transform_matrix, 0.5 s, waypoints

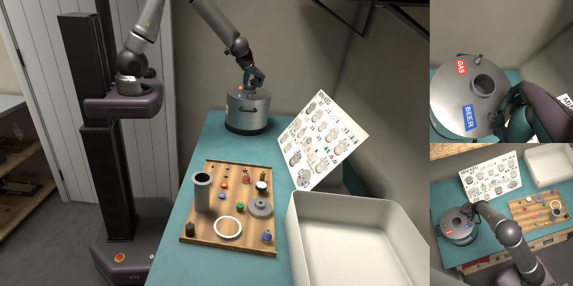R 555 125 1003, -1 0 -100, 84 54 -1, 0, tips 17 35 106, 19 55 108, 7 45 65, -10 41 58, -22 41 52. Base. Camera 285 -992 1394, 9 85 -51, 100 -8 4
matrix: -0.544 0.839 -0.014 0.555 0.839 0.544 0.004 0.125 0.011 -0.010 -1.000 1.003; gripper: 0.000; thumb: 0.017 0.035 0.106; index: 0.019 0.055 0.108; middle: 0.007 0.045 0.065; ring: -0.010 0.041 0.058; little: -0.022 0.041 0.052
base: 0.000 0.000 0.000

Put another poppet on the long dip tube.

matrix: -0.544 0.839 -0.014 0.555 0.839 0.544 0.004 0.126 0.011 -0.010 -1.000 1.000; gripper: 0.002; thumb: 0.017 0.032 0.107; index: 0.019 0.057 0.108; ring: -0.010 0.042 0.058; little: -0.021 0.040 0.053
